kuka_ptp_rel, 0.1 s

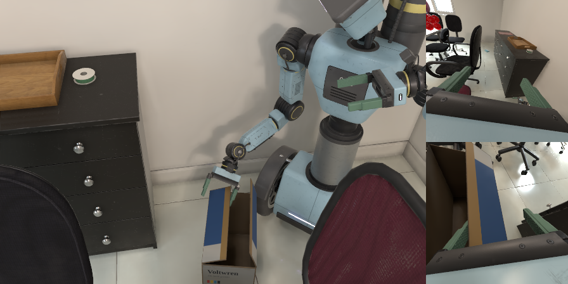R joints -17 -1 19 90 -140 34 -84, 370 -324 350, 75 7 -66, 46 -77 44, 110. L joints 72 40 -25 130 -102 71 19, 396 83 1042, 55 -80 -24, -83 -54 -12, 110. Torso joints 15. Camera 1259 288 1614, -61 -43 -66, -58 82 0

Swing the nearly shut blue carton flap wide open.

R: PTP_REL {A1 0.18, A2 0.38, A3 0.52, A4 1.39, A5 -0.65, A6 1.52, A7 1.05}
